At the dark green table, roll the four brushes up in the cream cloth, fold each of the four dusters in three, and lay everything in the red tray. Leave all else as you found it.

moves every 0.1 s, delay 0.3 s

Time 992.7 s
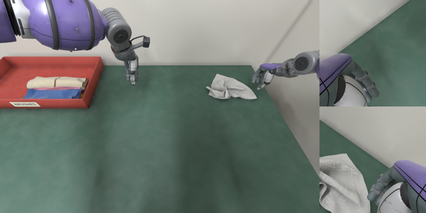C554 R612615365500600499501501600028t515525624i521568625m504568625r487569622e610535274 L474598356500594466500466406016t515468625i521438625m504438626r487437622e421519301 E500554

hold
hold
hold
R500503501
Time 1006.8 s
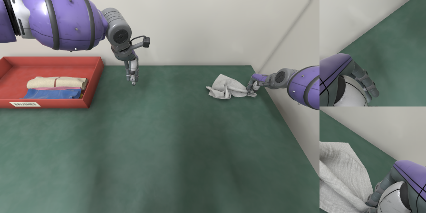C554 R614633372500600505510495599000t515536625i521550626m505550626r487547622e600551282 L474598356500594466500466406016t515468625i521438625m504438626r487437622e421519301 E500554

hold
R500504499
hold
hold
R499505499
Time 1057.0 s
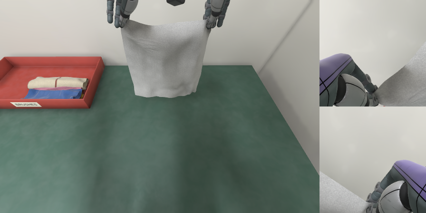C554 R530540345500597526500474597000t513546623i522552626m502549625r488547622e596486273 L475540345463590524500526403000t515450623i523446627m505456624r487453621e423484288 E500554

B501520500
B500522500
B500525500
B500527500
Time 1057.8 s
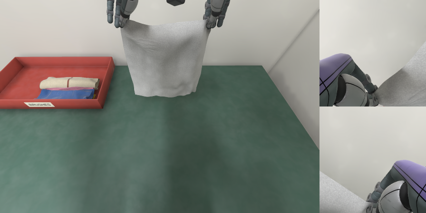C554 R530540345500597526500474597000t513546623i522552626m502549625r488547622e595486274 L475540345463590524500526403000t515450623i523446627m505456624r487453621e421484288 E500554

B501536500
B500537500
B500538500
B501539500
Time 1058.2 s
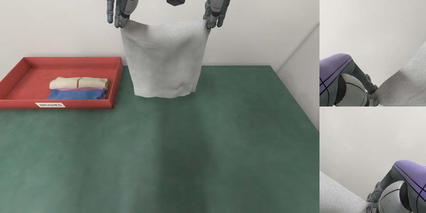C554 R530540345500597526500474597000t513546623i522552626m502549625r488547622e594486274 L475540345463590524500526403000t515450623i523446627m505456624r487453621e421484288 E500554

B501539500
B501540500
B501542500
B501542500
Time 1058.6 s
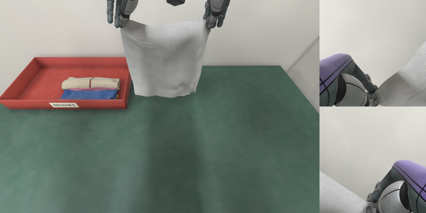C554 R530540345501597526500474597000t513546623i522552626m502549625r488547622e594486274 L476540345463590524500526403000t515450623i523446627m505456624r487453621e421484288 E500554

B501541500
B501542499
B501541499
B501542500
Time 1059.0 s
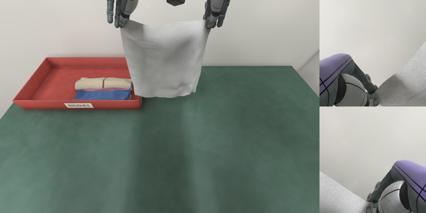C554 R530540345501597526500474597000t513546623i522552626m502549625r488547622e597486273 L476540345463590524500526403000t515450623i523446627m505456624r487453621e423484288 E500554

B501541500
B501541500
B500540500
B500539500
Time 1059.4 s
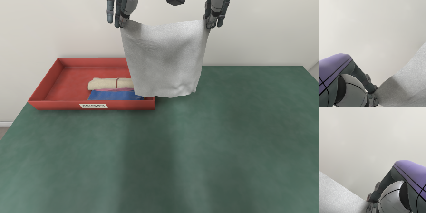C554 R530540345501597526500474597000t513546623i522552626m502549625r488547622e596486273 L476540345463590524500526403000t515450623i523446627m505456624r487453621e423484288 E500554

B501538500
B501536500
B501535500
B501533500
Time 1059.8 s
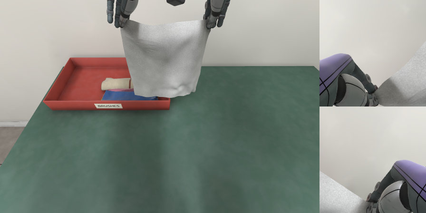C554 R530540345501597526500474597000t513546623i522552626m502549625r488547622e596486273 L476540345463590524500526403000t515450623i523446627m505456624r487453621e423484288 E500554

B501532500
B500530500
B500529499
B501526499
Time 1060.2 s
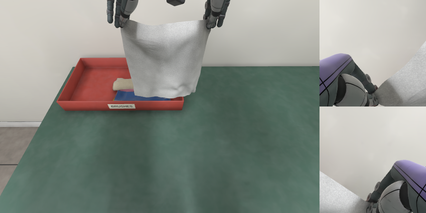C554 R530540345501597526500474597000t513546623i522552626m502549625r488547622e596486273 L475540345463590524500526403000t515450623i523446627m505456624r487453621e423484288 E500554

B501524500
B500521500
B500519500
B500517500
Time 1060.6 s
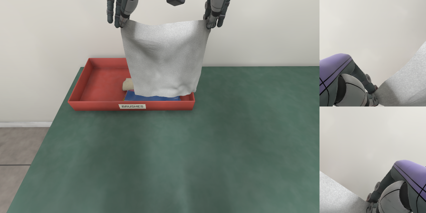C554 R530540345501597526500474597000t513546623i522552626m502549625r488547622e595486274 L476540345463590524500526403000t515450623i523446627m505456624r487453621e422484288 E500554

B501515500
B501512500
B500510500
B500507500
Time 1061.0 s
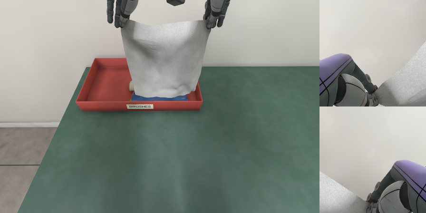C554 R530540345501597526500474597000t513546623i522552626m502549625r488547622e596486273 L476540345463590524500526403000t515450623i523446627m505456624r487453621e423484288 E500554

hold
B500501500
hold
hold
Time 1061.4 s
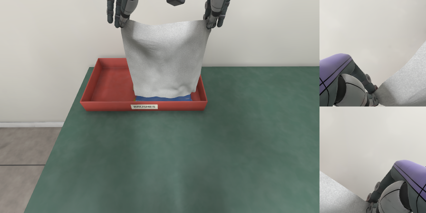C554 R530540345501597526500474597000t513546623i522552626m502549625r488547622e597486274 L476540345463590524500526403000t515450623i523446627m505456624r487453621e423484288 E500554

hold
hold
hold
hold
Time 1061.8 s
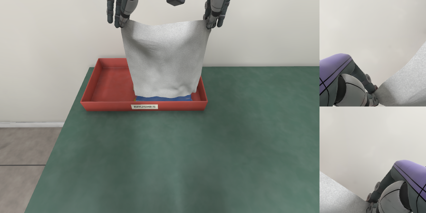C554 R530540345501597526500474597000t513546623i522552626m502549625r488547622e596486273 L475540345463590524500526403000t515450623i523446627m505456624r487453621e423484288 E500554

hold
hold
hold
hold
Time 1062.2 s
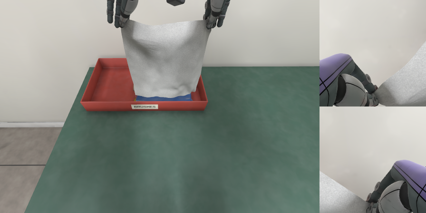C554 R530540345501597526500474597000t513546623i522552626m502549625r488547622e596486273 L475540345463590524500526403000t515450623i523446627m505456624r487453621e423484288 E500554

hold
R500500505 L500500504
R500500510e501507506 L499499510
R500500515e499512511 L499499515
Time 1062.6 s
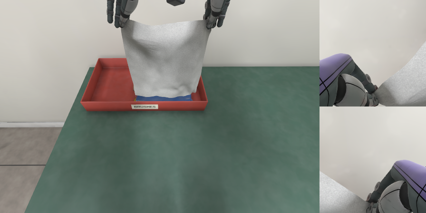C554 R530540345501597526500474597000t513546623i522552626m502549625r488547622e596486273 L476540345463590524500526403000t515450623i523446627m505456624r487453621e423484288 E500554

R501501519e500514512 L499500519
R501500520e499514512 L499500520499500499500
R501500521499500500500 L499499520
R500500521 L499499520
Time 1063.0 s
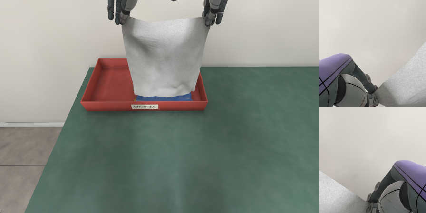C554 R530540351501597525500475597000t513546623i522552626m502549625r488547622e596489277 L475540350463590524500526403000t515450623i523446627m505456624r487453621e424485289 E500554

R500500520 L499499520
R501500520 L499500521
R501500521 L499500520500500500500
R501500521500499500500 L500500520
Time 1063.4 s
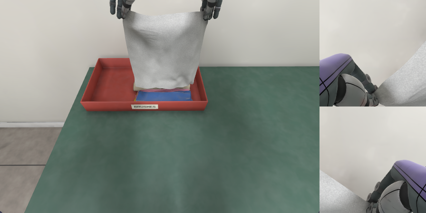C554 R531540359501597524500476597000t513546623i522552626m502549625r488547622e594492281 L475539359464590523501525403000t515450623i523446627m505456624r487453621e425487291 E500554

R500501520 L500500520499500499500e508503505
R500501520499500500500 L500502520e509503505
R500503521 L499502521
R500505521e489501508 L500505521499500500500
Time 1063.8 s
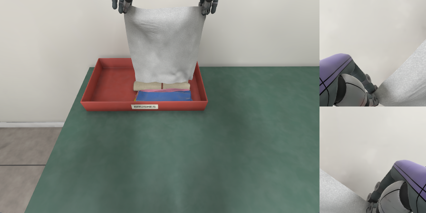C554 R531540368500597524499476597000t513546623i522552626m502549625r488547622e591494285 L475539367464591522501524403000t515450623i523446627m505456624r487453621e428489293 E500554

R500504520499500500500e490503508 L499505520
R500505520e489504509 L500506519
R500507519 L500506519500500500500
R500506518500500500500 L500506518
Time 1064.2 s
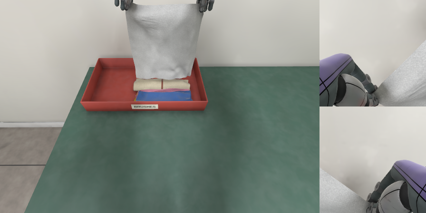C554 R531541375500597523499477597000t513546623i522552626m502549625r488547622e587495288 L474541375464591520501522402000t515450623i523446627m505456624r487453621e431491295 E500554

R499506515 L500506515499501500500
R499504512 L500504512
R500503508499501500500 L501503508500500500500
L500502504
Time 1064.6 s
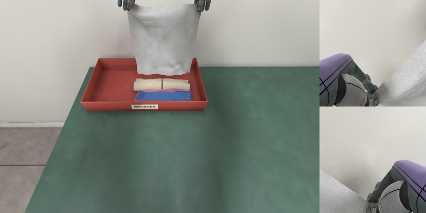C554 R531544383500598521499479598000t513546623i522552626m502549625r488547622e583497292 L474543383464591520501521402000t515450622i523446627m505456624r487453621e435495299 E500554

R500500501500500500500 L500500501
R500500500
hold
hold
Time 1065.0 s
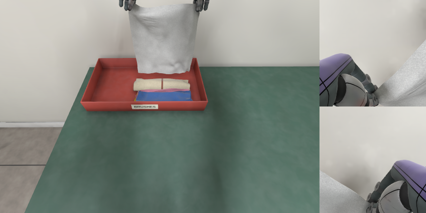C554 R531545386500598520500480598000t513546623i522552626m502549625r488547622e580499294 L475545385464591519501521402000t515450622i523446627m505456624r487453621e437497300 E500554

hold
hold
hold
hold
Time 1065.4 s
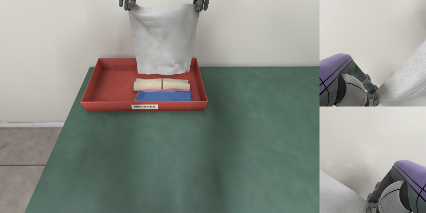C554 R531545386500598521499479598000t513546623i522552626m502549625r488547622e580499294 L475544385464591519501521402000t515450622i523446627m505456624r487453621e437497300 E500554

hold
hold
hold
hold
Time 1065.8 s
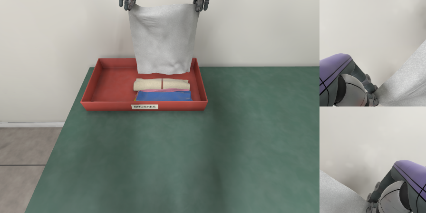C554 R531545386500598521499479598000t513546623i522552626m502549625r488547622e580499294 L475544385464591519501521402000t515450622i523446627m505456624r487453621e437497300 E500554

hold
hold
hold
hold
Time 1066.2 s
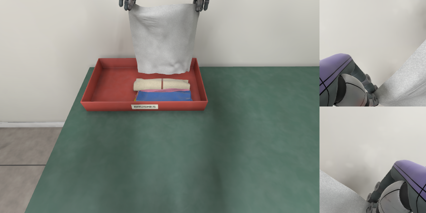C554 R531545386500598521499479598000t513546623i522552626m502549625r488547622e580499294 L475544385464591519501521402000t515450622i523446627m505456624r487453621e437497300 E500554

hold
hold
hold
hold
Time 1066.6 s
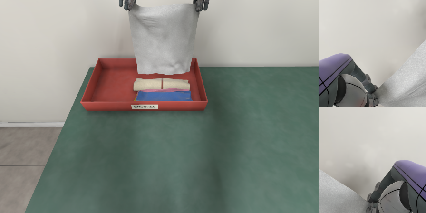C554 R531545386500598521499479598000t513546623i522552626m502549625r488547622e580499294 L475544385464591519501521402000t515450622i523446627m505456624r487453621e437497300 E500554

hold
hold
R502503501 L500504502
R503507502 L501508503
R504512502 L502513502499500500500
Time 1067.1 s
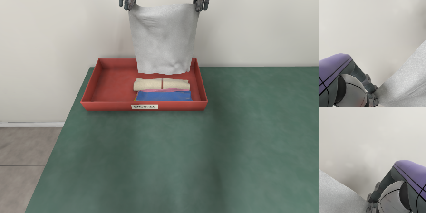C554 R531545386500598521499479598000t513546623i522552626m502549625r488547622e580499294 L475544385464591519501521402000t515450622i523446627m505456624r487453621e437497300 E500554

R503514499499500500500 L502516499
R502514494498500500500 L501515494498500500500
R500513489497500500500 L500512489497500500500
R500511486495500500500e504498496 L500510486496500500500e495497498
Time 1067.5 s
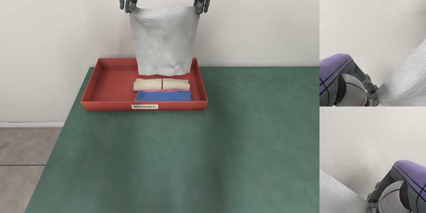C554 R532548386500598521499479598000t513546623i522552626m502549625r488547622e581501294 L475548386464591518501520402000t515450622i523446627m505456624r487453621e438500301 E500554

R500508484494500500500 L499509484495500500500
R500506484494500500500 L500507484494500500500
R500507484494500500500 L500506483493500500500
R500506484494500500500 L500506484494500500500
